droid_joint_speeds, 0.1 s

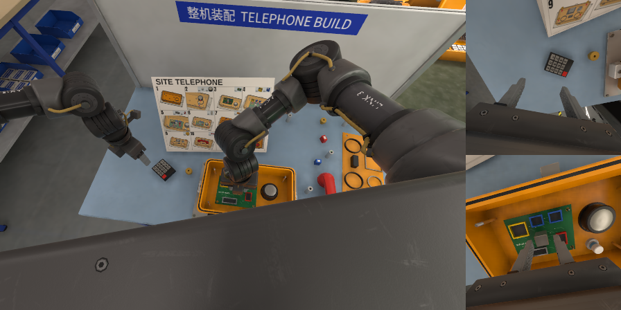R joints 73 3 -120 112 -67 -27 35, 318 -65 873, 1 0 -100, -29 -96 0, 40. L joints 79 36 -105 103 -70 -13 111, 471 260 931, 0 0 -100, -70 -72 0, 70. Torso joints 883. Base. Camera 112 -10 1558, 44 -8 -90, -17 -99 0

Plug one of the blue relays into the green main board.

[0.20, 0.70, -0.02, 0.46, 0.06, -0.05, -0.33, 0.64, 0.01, -0.02, 0.00, 0.00, -0.02, 0.00, 0.02, 0.36, -0.002, 0.000, 0.000, 0.00]
